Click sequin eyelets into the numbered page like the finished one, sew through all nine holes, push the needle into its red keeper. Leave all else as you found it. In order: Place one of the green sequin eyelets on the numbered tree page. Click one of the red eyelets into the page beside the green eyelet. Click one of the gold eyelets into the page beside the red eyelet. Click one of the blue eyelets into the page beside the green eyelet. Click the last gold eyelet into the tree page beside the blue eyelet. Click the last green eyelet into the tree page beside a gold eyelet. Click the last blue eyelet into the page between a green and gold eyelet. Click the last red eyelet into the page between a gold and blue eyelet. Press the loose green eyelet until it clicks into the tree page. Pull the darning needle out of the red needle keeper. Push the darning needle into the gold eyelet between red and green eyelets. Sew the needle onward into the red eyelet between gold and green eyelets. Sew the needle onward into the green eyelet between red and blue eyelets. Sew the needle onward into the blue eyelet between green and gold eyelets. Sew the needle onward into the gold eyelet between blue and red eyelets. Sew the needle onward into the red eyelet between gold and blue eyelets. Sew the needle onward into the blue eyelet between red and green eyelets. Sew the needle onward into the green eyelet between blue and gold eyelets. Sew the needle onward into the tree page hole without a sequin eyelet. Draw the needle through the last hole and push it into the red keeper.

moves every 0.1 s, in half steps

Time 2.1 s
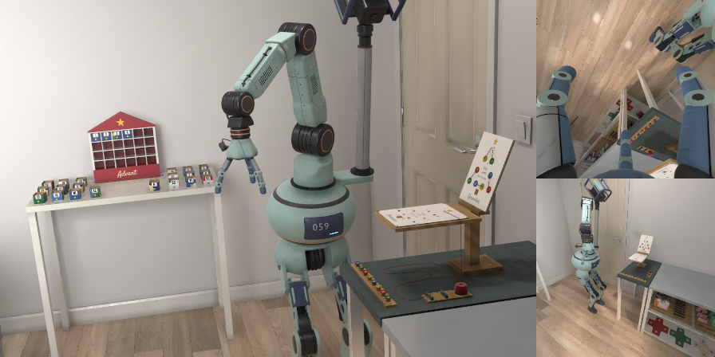C514 R472612712500600500597500523142t500418647i571541647m429541647e520507771

hold
B500499501
B500497504
B499493507
B499489511
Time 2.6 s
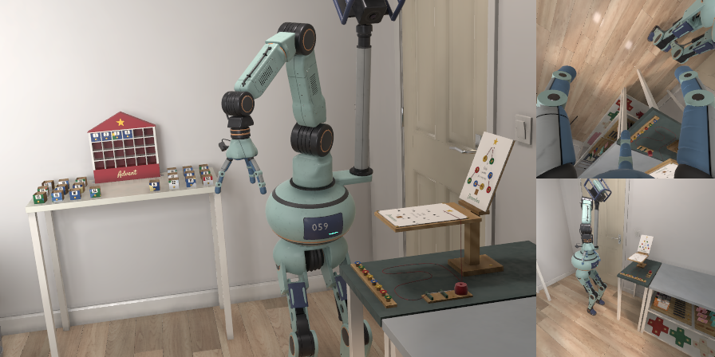C514 R471612711500600500597501525142t500418647i571541647m429541647e519507771

B499486515
B499483518
B498479521
B498476524
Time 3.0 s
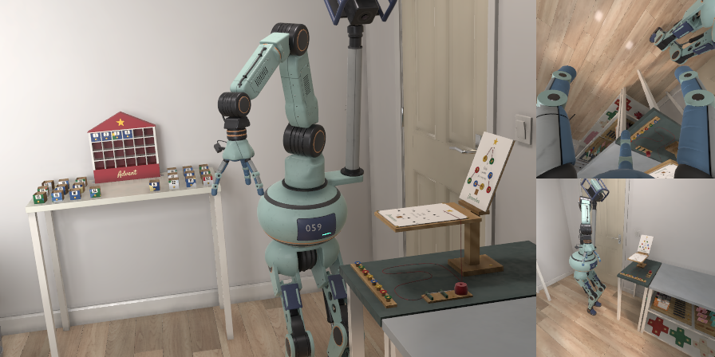C514 R469612706500600500595501530142t500418647i571541647m429541647e513507769

B498474527
B498472530
B498470532
B498467533
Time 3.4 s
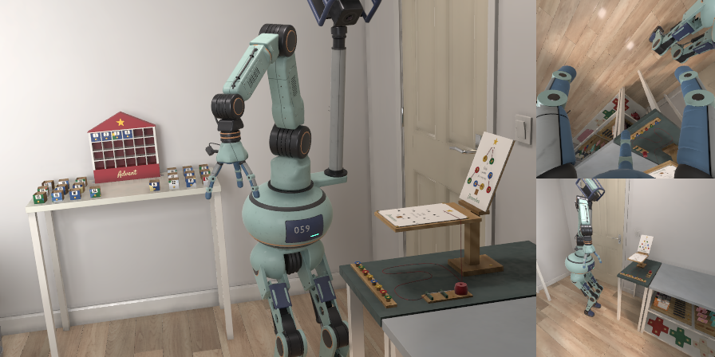C514 R465612700500600499593500537142t500418647i571541647m429541647e503507765

B498465535
B498464538
B497464539
B497462539
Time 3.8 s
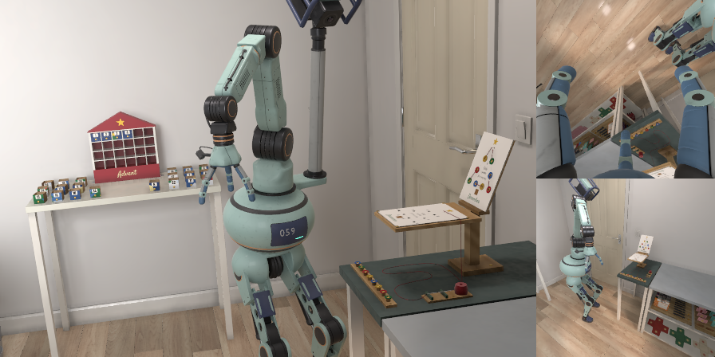C514 R460612689500600500587500549142t500418647i571541647m429541647e491507759

B498462539
B498462540
B498461541
B498462540
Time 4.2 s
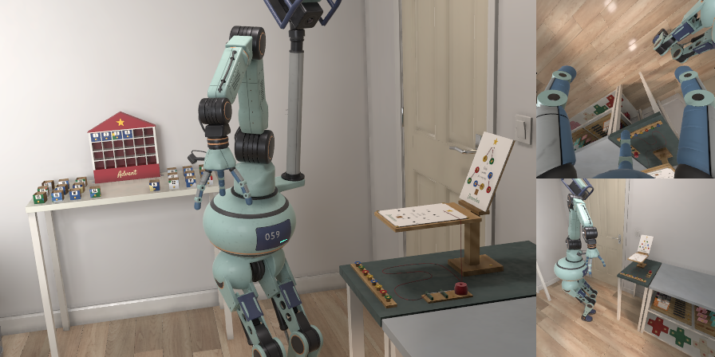C514 R457612677500600499581501559142t500418647i571541647m429541647e479507751

B497464538
B497465536
B498465536
B498467534
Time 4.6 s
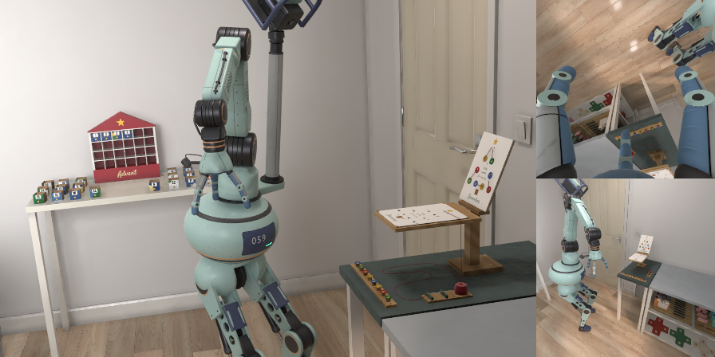C514 R456612667500600499573501568142t500418647i571541647m429541647e469507742

B498470531
B498472529
B498474527
B498478524
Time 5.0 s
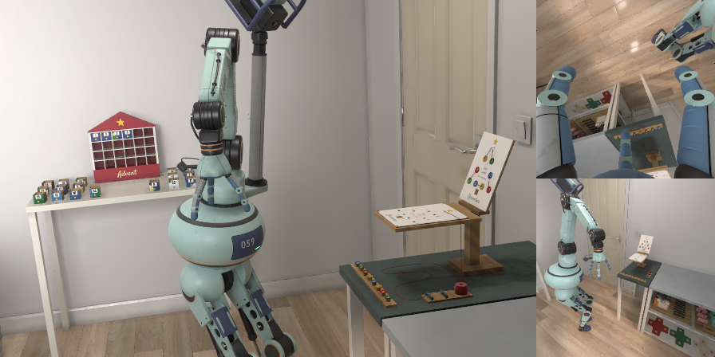C514 R455612658500600499567500574142t500418647i571541647m429541647e462507734

B498480521
B499483518
B499486514
B499490510
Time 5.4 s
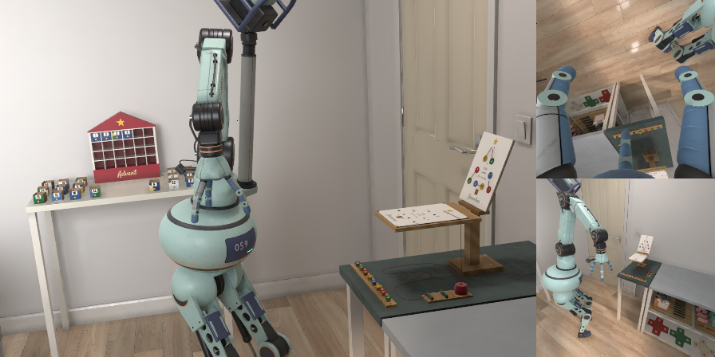C514 R456612652500600500563500578142t500418647i571541647m429541647e458507729

B499494507
B500497503
B500498502
B501496504
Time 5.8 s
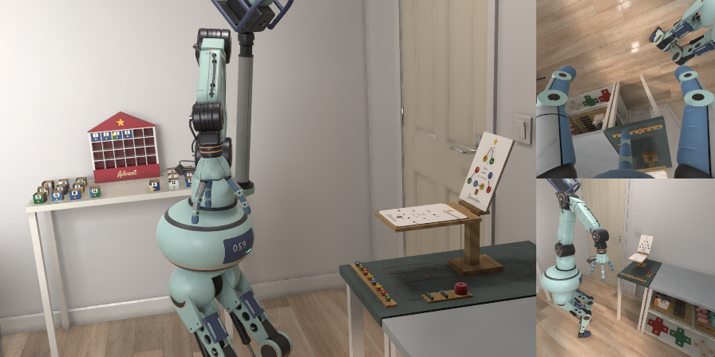C514 R456612651500600499561500579142t500418647i571541647m429541647e457507728

B501492509
B502488514
B503484518
B504481521
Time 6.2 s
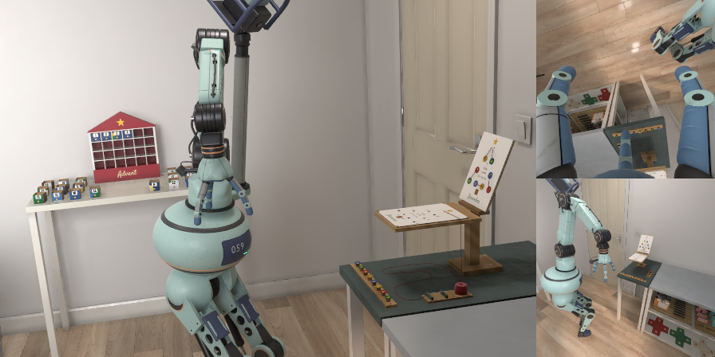C514 R457612647500600499558501581142t500418647i571541647m429541647e456507724

B504478525
B504476528
B505473531
B506470535
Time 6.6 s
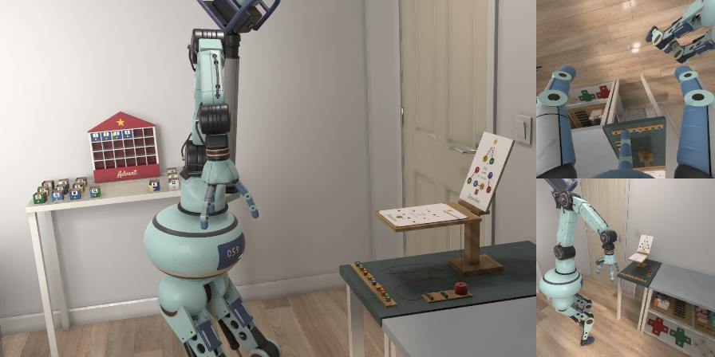C514 R462612638500600499551501586142t500418647i571541647m429541647e453507715

B507468537
B507466539
B507465541
B507463542
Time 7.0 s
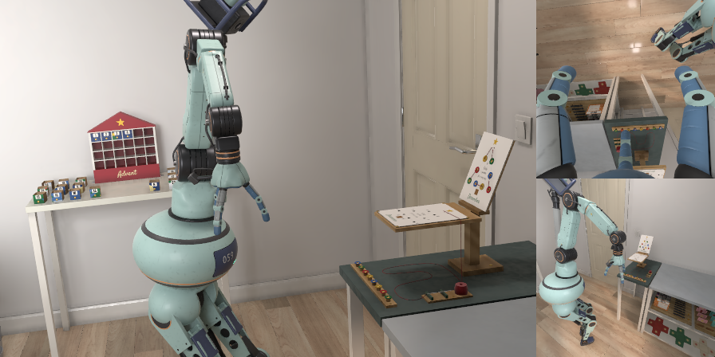C514 R469612627500600499540501591142t500418647i571541647m429541647e452507701

B507463542
B508463543
B508462544
B508463543
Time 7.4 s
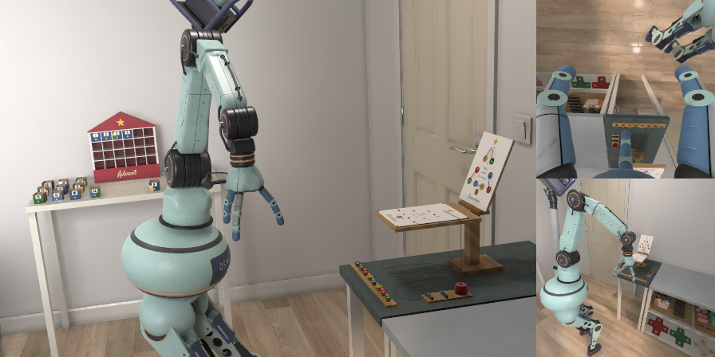C514 R477612616500600499530501596142t500418647i571541647m429541647e451507686

B507464542
B507465540
B507466539
B507467538
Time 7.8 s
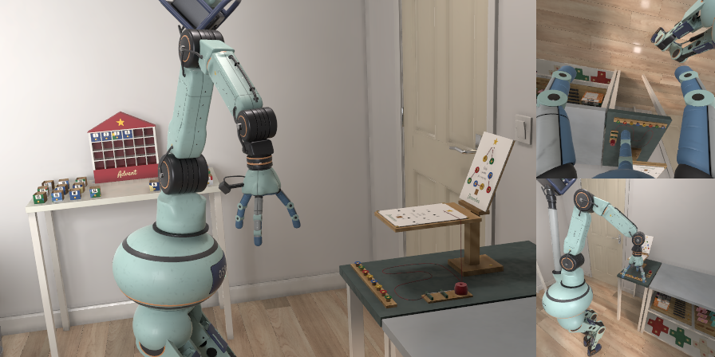C514 R489612605500600499516500599142t500418647i571541647m429541647e453507673

B506469535
B505472532
B505475529
B504478526
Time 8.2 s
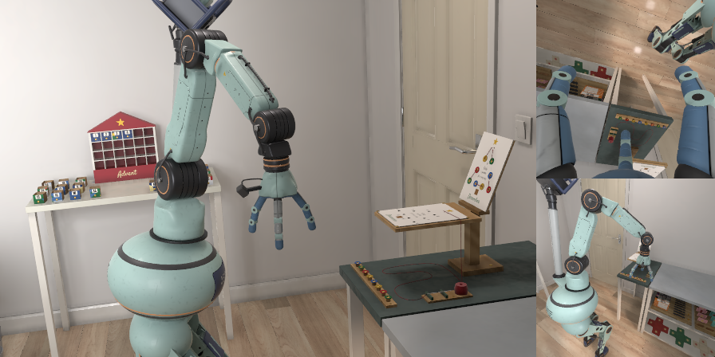C514 R499612598500600500506500600142t500418647i571541647m429541647e456507661

B503481522
B503485518
B502488514
B501491510
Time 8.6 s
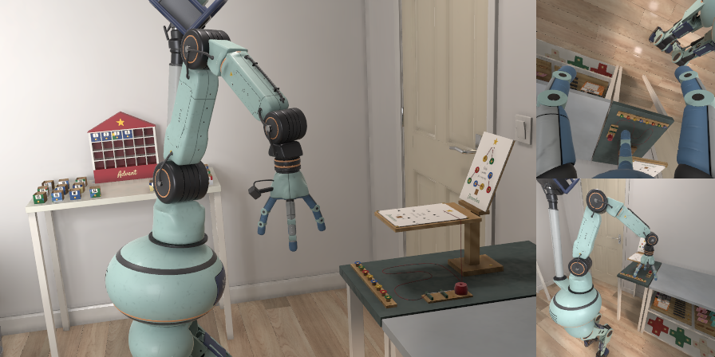C514 R504612594500600500500500600142t500418647i571541647m429541647e458507655

B501495505
hold
hold
hold
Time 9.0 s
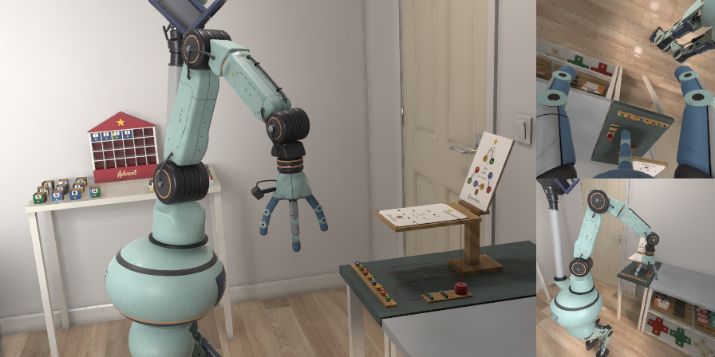C514 R505612594500600500499500600142t500418647i571541647m429541647e458507654

hold
hold
hold
hold
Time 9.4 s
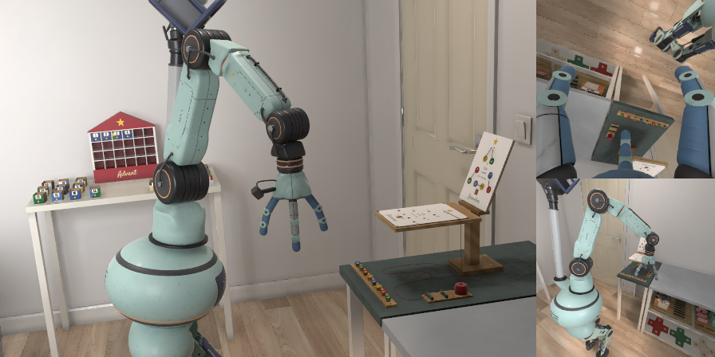C514 R505612594500600500499500600142t500418647i571541647m429541647e458507654

R507500519500502500500t500509500i492495500m508495500
R518502541500506500500t500512500i490494500m510494500
R529502566500510500500t500511500i490495500m510495500
R537502583500512500500t500508499i491495499m509495499
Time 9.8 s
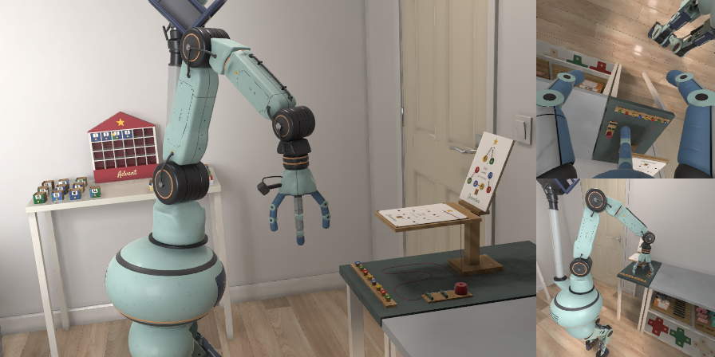C514 R510613605500600499504501600123t500430647i560535647m440535647e457506658

R541502589500512500500t500506500i491495500m509495500
R539502590500512500500t500505500i491494500m509494500
R541504591503512500500t500506500i490494500m510494500
R541504591503512500500t500507500i490494500m510494500
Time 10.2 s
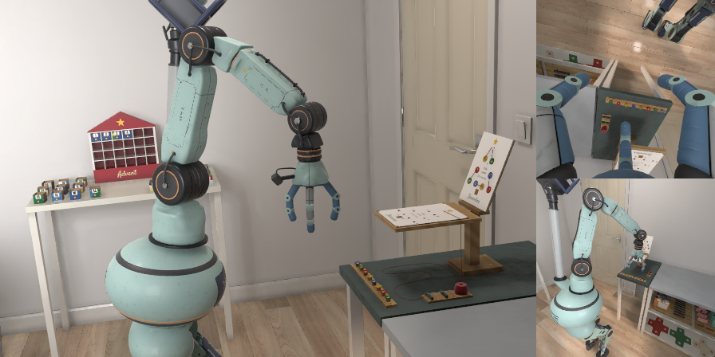C514 R519613625500600499514501599101t500438647i549528647m451528647e456505664

R541504591501512498500t500508500i490495500m510495500
R541502591501512498500t500508500i490494500m510494500
R539502590503512500500t500508500i490494500m510494500
R541502589503512500500t500508500i490494500m510494500
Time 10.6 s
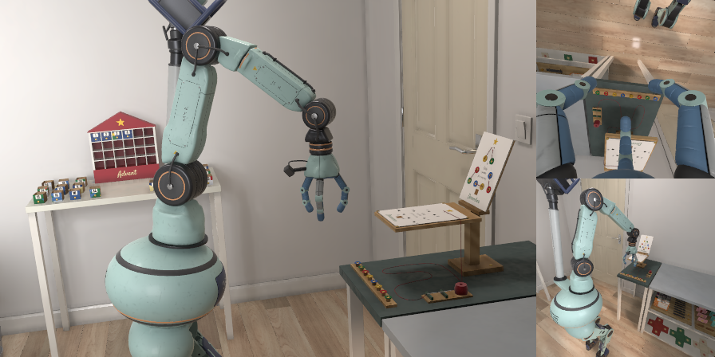C514 R528614646500600499523501597077t500447647i537521647m463521647e456505668

R542504590502512501500t500509500i489494500m511494500
R542504590500512500500t500511500i489494500m511494500
R537502580501512498500t500512500i489494500m511494500
R530502567503510500500t500512500i489494500m511494500
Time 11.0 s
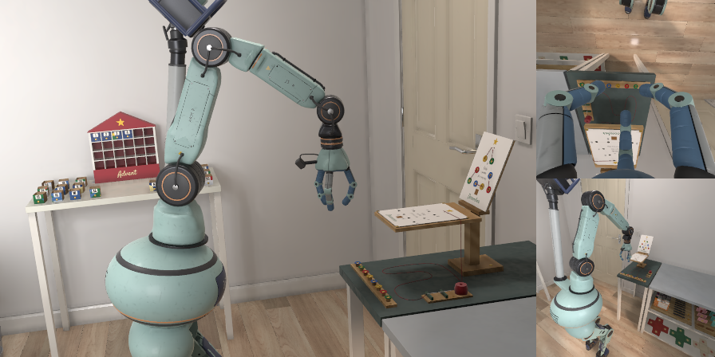C514 R536614664500600499532501595049t500461647i525515647m475515647e461506670

R523502548503506500500t500512500i495497500m505497500
R514502530501504498500t500513500i495497500m505497500
R507500514t500512500
R500500503t500508497i487492494m513492494
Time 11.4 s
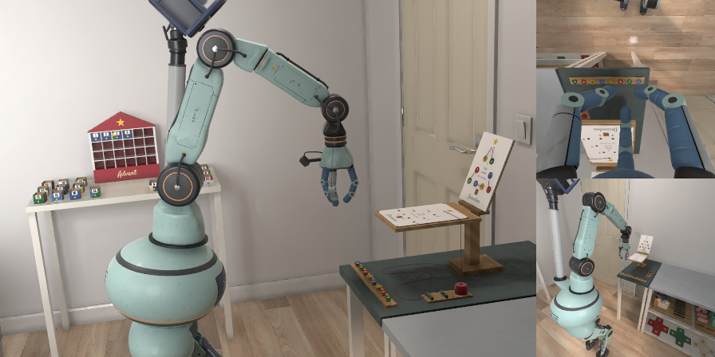C514 R539615670500600499534501594032t500474647i520512647m480511647e463507672

Rt500504500i499499500m501500500
Ri502501500m498501500
hold
Ri503502501
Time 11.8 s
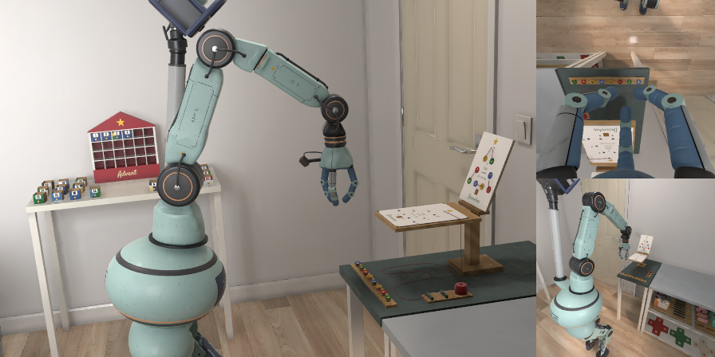C514 R538615670500600500534500594028t500478647i519511646m481511646e463507672

hold
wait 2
R506520502
R512544507
R519568511
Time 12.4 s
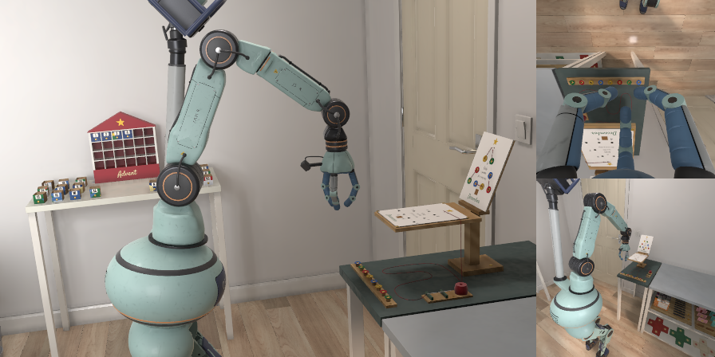C514 R540619671500600500534500594028t500478647i519511647m481511646e467509672

R523584514
R524596515
R526596516
R530594514
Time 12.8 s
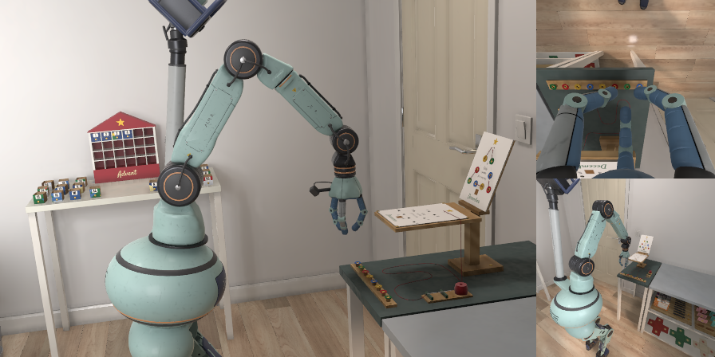C514 R545640674500600500534500594028t500478647i519511647m481511646e482517673

R531592513
R532584511
R533568507
R525546505
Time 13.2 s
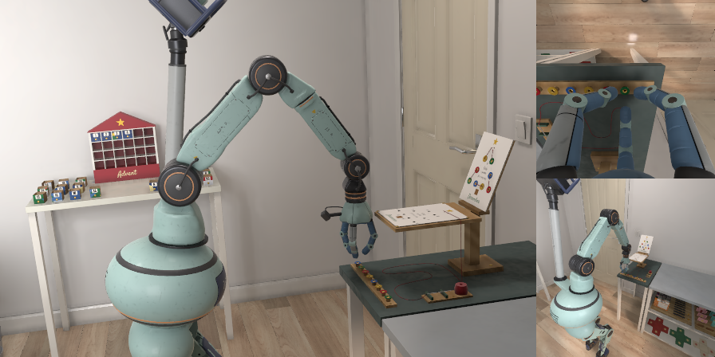C514 R552658677500600500534500594028t500478647i519511647m481511646e496528674

R514528502
R506512499
hold
hold
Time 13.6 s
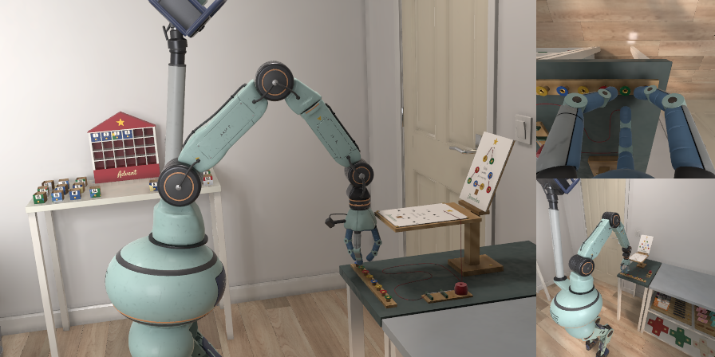C514 R554662677500600500534500594028t500478647i519511647m481511646e499531674

R500500500502500501500
hold
hold
hold
hold
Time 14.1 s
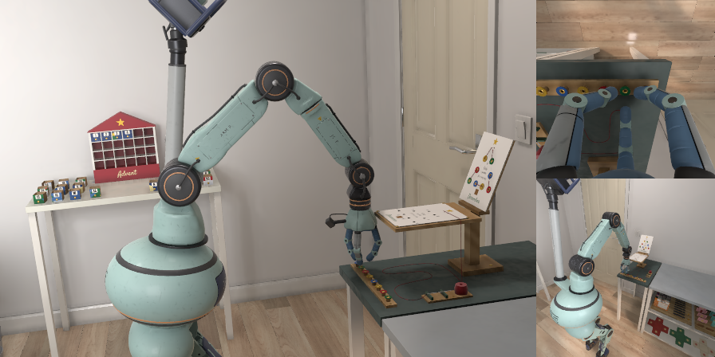C514 R554662677499600500534500594028t500478647i519511647m481511646e499531674

R499508502
R499516502
R497518500
R498514499
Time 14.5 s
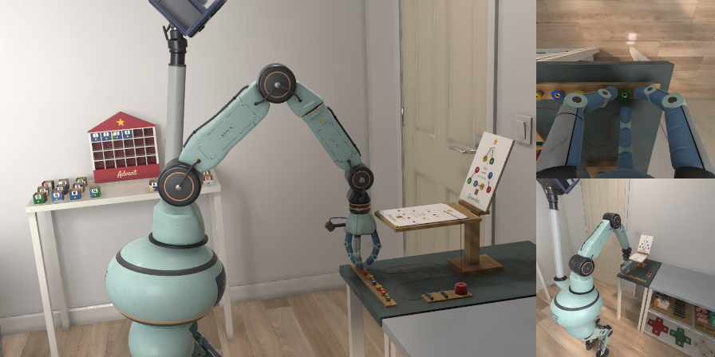C514 R554665677499600500534500594028t500478647i519511647m481511646e501533674

hold
R500502500
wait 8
R498502499t500506500i496497500m504498500
hold
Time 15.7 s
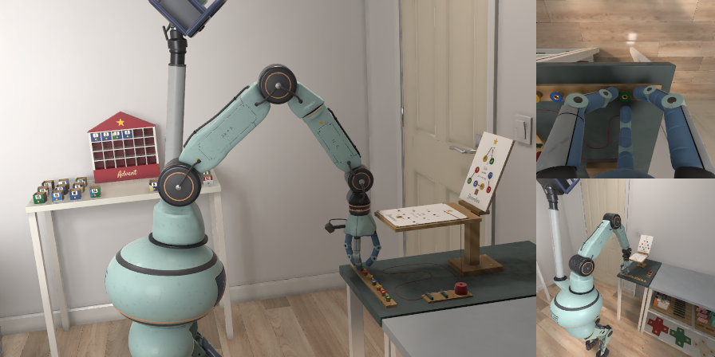C514 R553666677499600500534500594024t500481647i518510647m482510646e501533674

Rt500506500i495497500m504498500
Rt500506500i495497500m504498500
Rt500506500i495498500m504498500
Rt500506500i495497500m504498500
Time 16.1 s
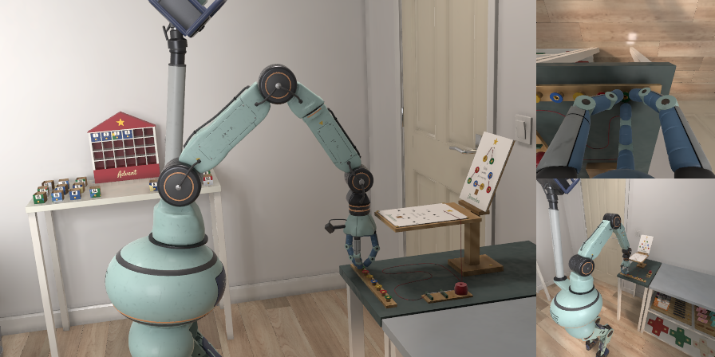C514 R553666677499600500534500594013t500487647i513507647m486508646e501533674

Rt500506500i495497500m504497500
Rt500506500i495497500m504497500
Rt500505499i495497499m504497500
Rt500502499m501500499
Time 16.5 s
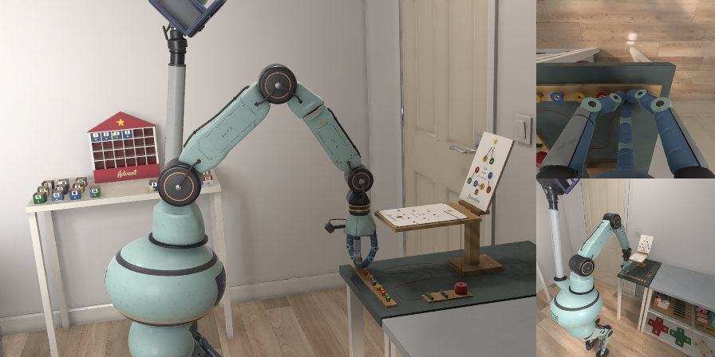C514 R553666677500600500534500594003t500493648i508505648m489506647e501533674

Rt500504497i495497497m505497497
Rt500508496i491495494m509495495
Rt500507496m508495495
hold
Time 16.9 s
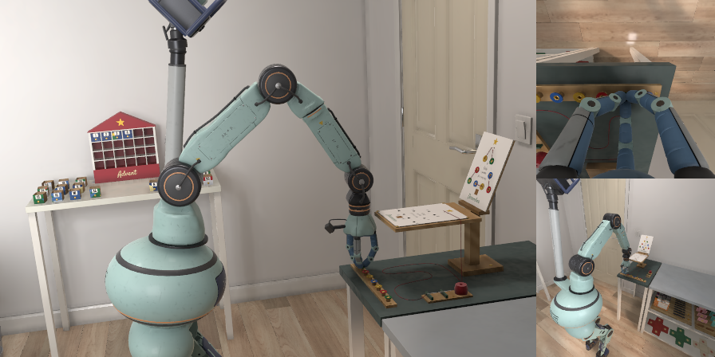C514 R553666677499600500534500594004t500493647i508505647m489506647e501533674

hold
hold
hold
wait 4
R500492500
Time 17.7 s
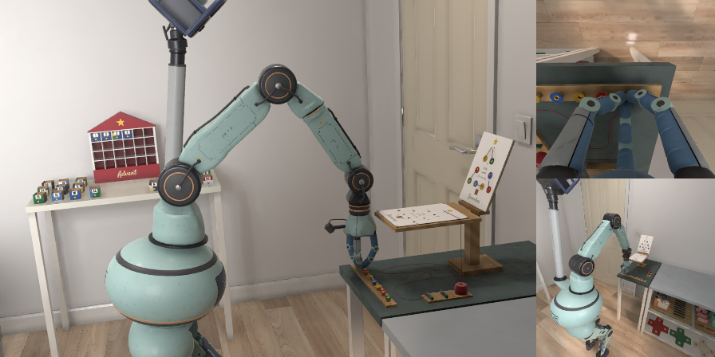C514 R553666677499600500534500594004t500492647i508505647m489506647e501533674

R500482500
R493470499
R483460499
R475442495
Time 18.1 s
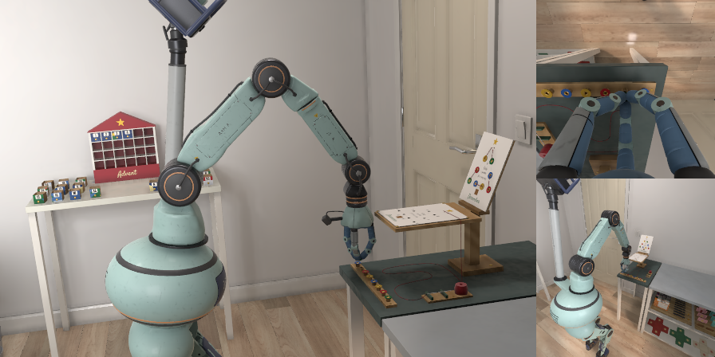C514 R551658676500600500534500594004t500492647i508505647m489506647e497529674

R474424494
R481412495
R495408496500500500500t500509496i490494494m510494495
R503406497t500510495i489493493m511494494
